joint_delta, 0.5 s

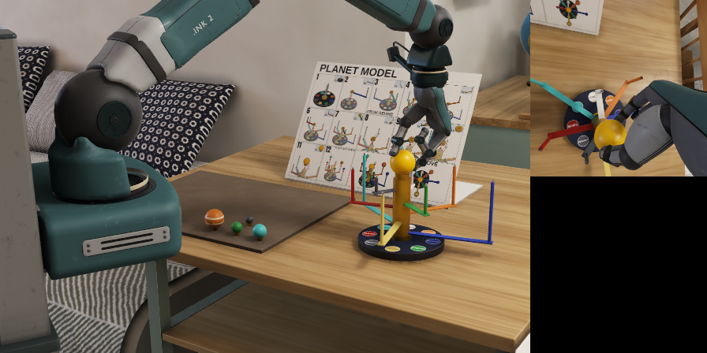R joints -9 49 69 62 19, 636 118 990, -59 11 -80, 79 -14 -60, 23, tips 13 21 124, 16 72 125, 7 45 63. Torso joints 677. Base. Camera -168 -1032 1372, 40 87 -29, 91 -42 -3

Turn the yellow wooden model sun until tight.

R506492517495584485t509530491i503471490m500500500 B500500500
